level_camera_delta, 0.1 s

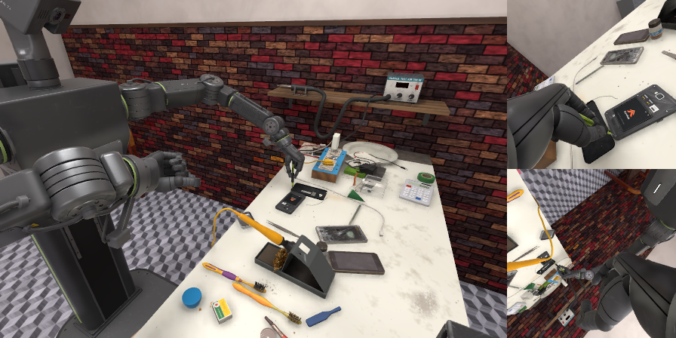R -103 241 406, 88 24 40, -46 29 84, 16, tips 14 20 91, 14 59 92, 5 37 62, -8 34 56, -18 33 50. L 151 479 830, -2 99 -13, -88 4 48, 0, tips 16 -29 104, 14 -45 106, 5 -38 53, -8 -34 48, -17 -32 45. Camera 558, 0 48 88, 100 0 0

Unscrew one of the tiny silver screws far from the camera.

R501500500500500500499t500499500i501500500m500499500r500500500l501500500 L499501498499455499500t500480492i504521490r500500500l500499500
